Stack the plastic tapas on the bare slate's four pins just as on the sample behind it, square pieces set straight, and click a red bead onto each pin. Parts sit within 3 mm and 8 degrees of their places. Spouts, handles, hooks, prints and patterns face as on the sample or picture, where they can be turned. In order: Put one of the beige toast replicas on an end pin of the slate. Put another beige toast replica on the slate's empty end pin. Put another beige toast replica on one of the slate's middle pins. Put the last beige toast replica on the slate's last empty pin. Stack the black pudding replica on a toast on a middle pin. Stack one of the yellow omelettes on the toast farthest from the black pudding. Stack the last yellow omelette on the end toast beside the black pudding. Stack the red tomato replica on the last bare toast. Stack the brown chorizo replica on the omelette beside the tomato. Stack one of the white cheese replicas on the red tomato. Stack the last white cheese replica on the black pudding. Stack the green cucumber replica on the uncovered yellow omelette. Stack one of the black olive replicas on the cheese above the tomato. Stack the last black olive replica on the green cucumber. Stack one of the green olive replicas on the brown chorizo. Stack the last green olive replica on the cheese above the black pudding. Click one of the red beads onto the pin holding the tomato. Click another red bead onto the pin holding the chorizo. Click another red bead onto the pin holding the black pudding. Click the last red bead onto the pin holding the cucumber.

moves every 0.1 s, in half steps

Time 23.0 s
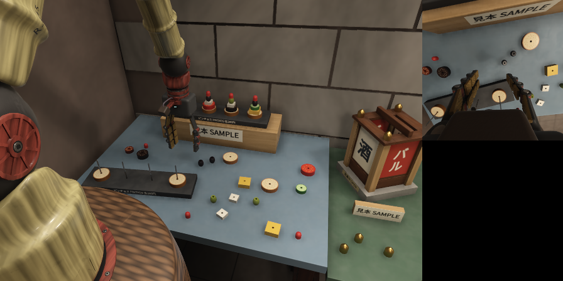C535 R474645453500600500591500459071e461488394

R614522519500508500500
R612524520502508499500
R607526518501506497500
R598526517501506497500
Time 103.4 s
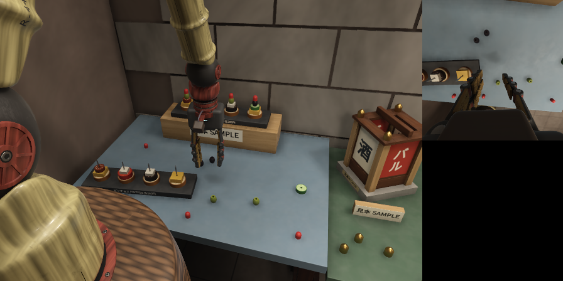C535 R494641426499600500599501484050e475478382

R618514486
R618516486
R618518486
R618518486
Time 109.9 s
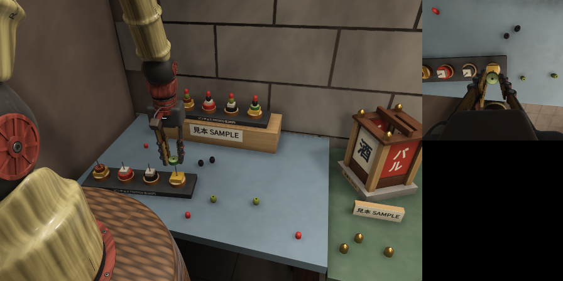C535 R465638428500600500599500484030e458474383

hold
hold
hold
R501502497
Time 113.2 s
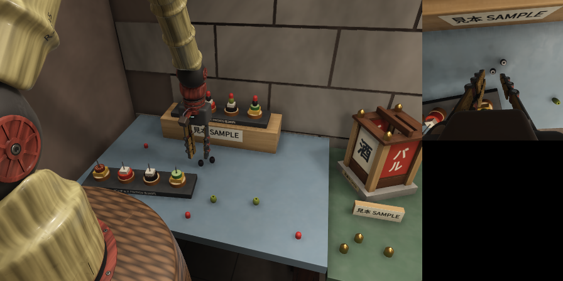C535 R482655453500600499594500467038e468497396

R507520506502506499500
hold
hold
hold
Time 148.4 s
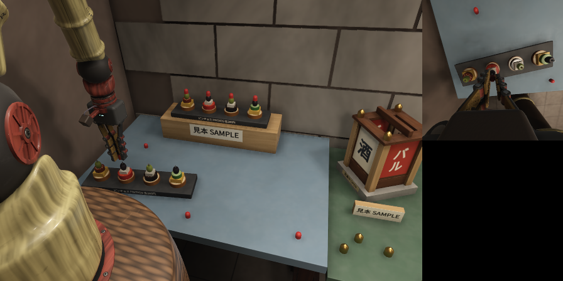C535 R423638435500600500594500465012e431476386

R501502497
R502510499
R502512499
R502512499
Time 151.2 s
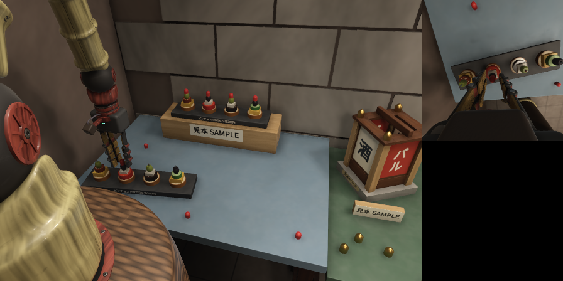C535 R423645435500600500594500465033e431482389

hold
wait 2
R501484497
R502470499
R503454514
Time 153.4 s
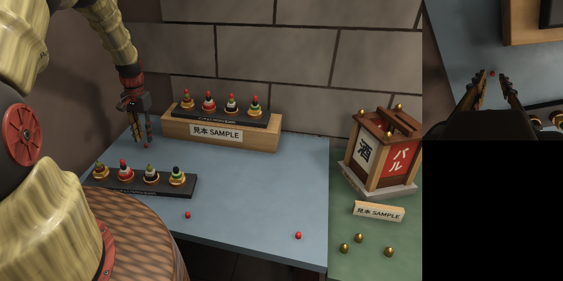C535 R430657484500600500593500464033e437514407

hold
R499506496
R499518496
R500526496
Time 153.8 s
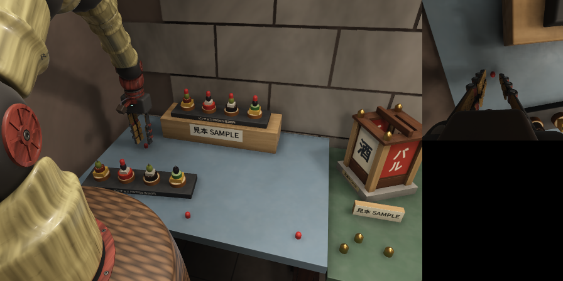C535 R430660484500600500593500464033e436516408

R501528497502498499474
R502522499
R500514496500500500500
R500504496
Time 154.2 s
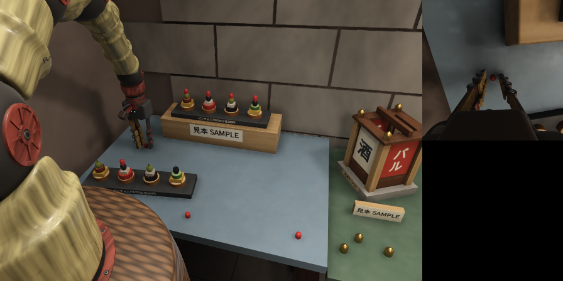C535 R430664484500600500594500465028e436521408

hold
hold
hold
hold
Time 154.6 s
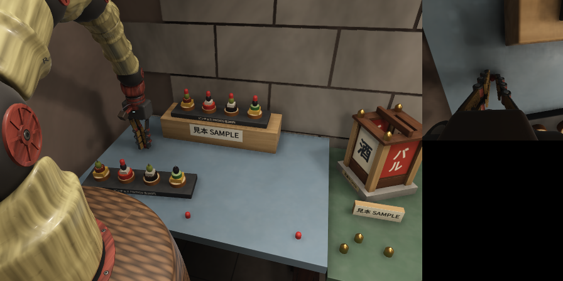C535 R430665484500600500594500465013e436521408

hold
R501482497
R500466496
R494444483
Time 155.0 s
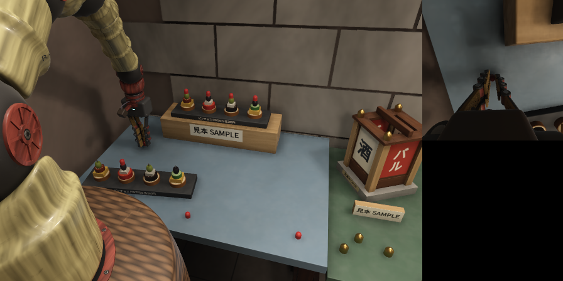C535 R430661484500600500594500465012e436518408

R482432464
R466428442
R454436423
R448446413
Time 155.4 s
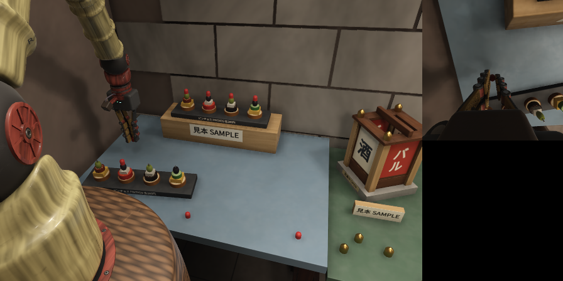C535 R422648471500600501594500465012e432501402

R447450411
R447456409
R447462409
R449468410
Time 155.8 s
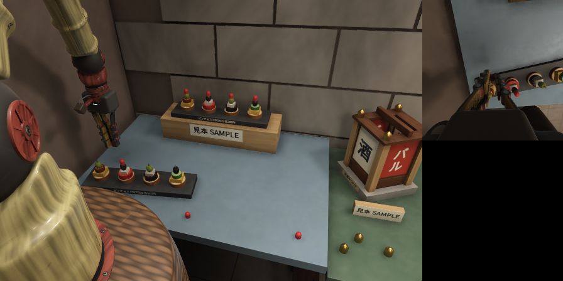C535 R411639453500600501594500465012e425486393

R452474418
R459484430
R469494445
R480502465
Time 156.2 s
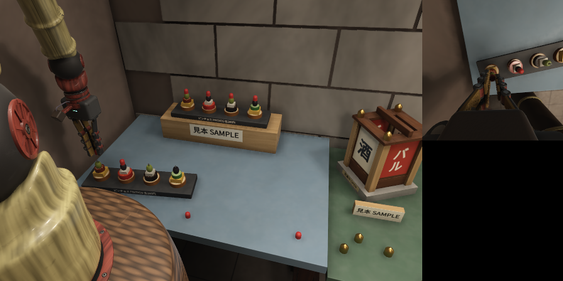C535 R403637440500600500594500465012e420479386

R491506482
R496506491
hold
hold
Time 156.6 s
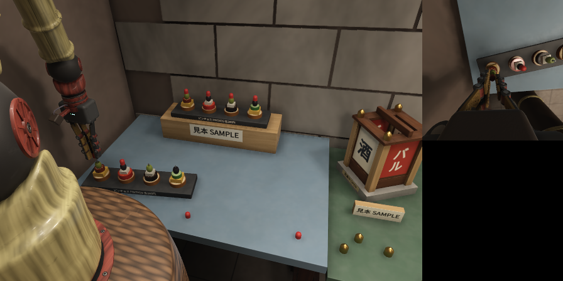C535 R402639439500600500594500465012e419479386

hold
hold
R501502497
R502508499
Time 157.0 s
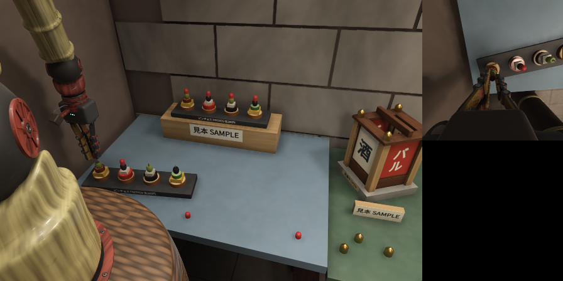C535 R402639439500600500594500465012e419480386

R502512499
R502512499
R501510497
R501510497
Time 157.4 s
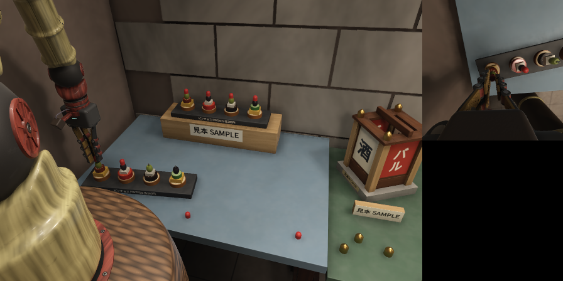C535 R402642439500600500594500465012e418482387

R501510497
R501512497
R501514497
R501522497
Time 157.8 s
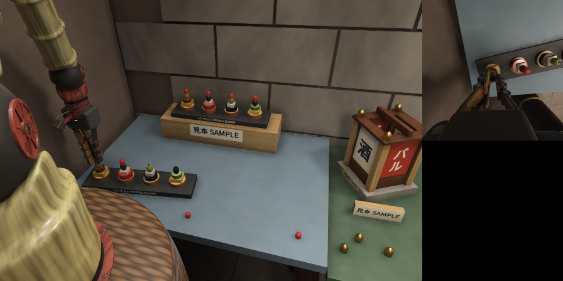C535 R402644439500600500594500465012e418484388

R500528496
R501532497
R501530497
hold
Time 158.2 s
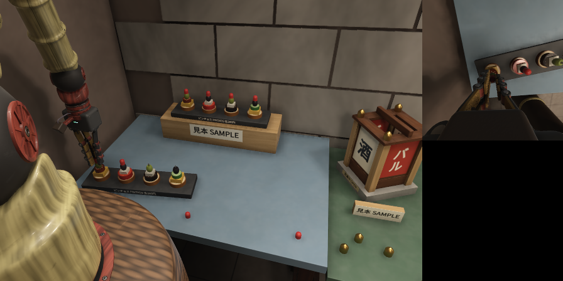C535 R402645439500600500594500465012e418486389

hold
R500512496
R500504496
R500496496
R500492496
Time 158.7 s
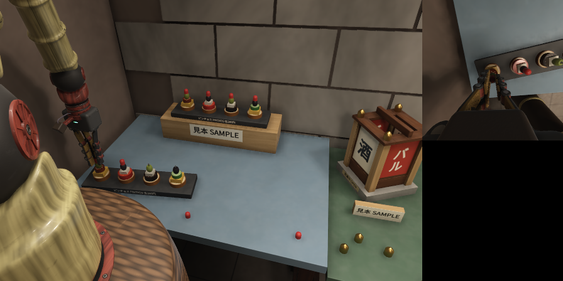C535 R402645439500600500594500465012e418485389

hold
R500490496
hold
hold
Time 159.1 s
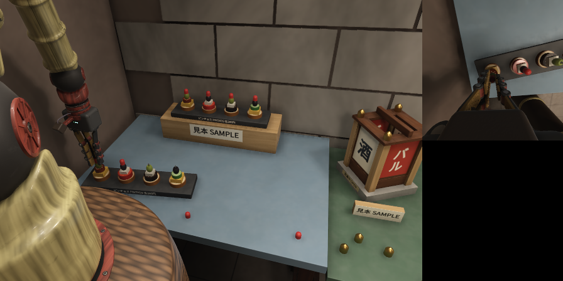C535 R402645439500600500594500465012e418484388

R501494497500500500521
R501496497
hold
hold
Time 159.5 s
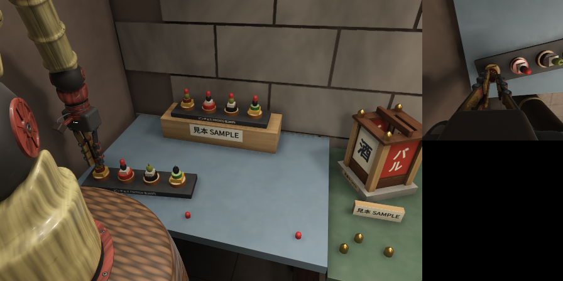C535 R402645439500600500594500465019e418485388

hold
hold
hold
hold
R500482496
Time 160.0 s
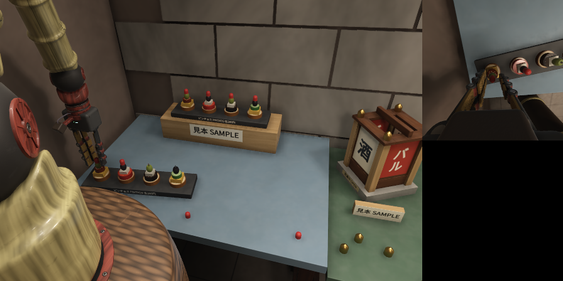C535 R402645439500600500594500465033e418485388

R504466494
R520450486
R545450472
R574466457
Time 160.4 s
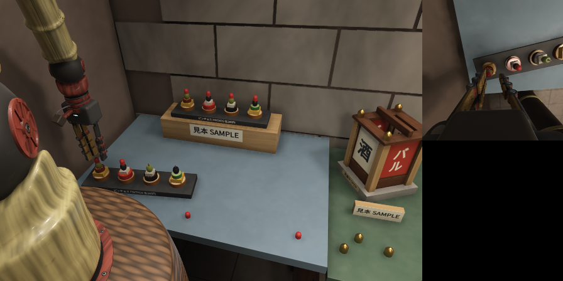C535 R406637436500600500594500465033e421477385

R595490445
R605508437
R603514440
R601518439
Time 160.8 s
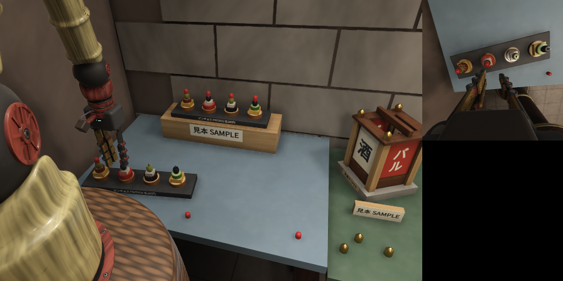C535 R427638425499600500594501465033e433473382

R601520439
R601522439
R601524439
R602528441
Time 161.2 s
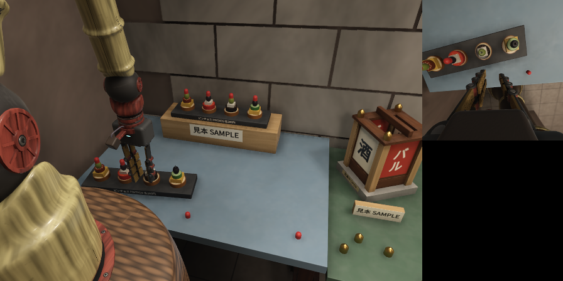C535 R447643413499600500594501465033e447474381

R600530441
R595534445
R587536448
R572536458
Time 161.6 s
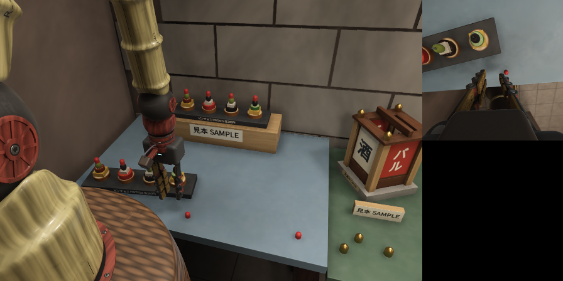C535 R467650402499600500594501465033e463478380

R554534467
R531526480
R515518490
hold
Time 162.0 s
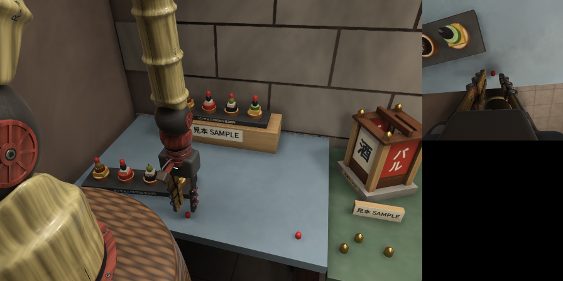C535 R474656398499600500594500465033e469484381

R501502497
hold
hold
R501508497
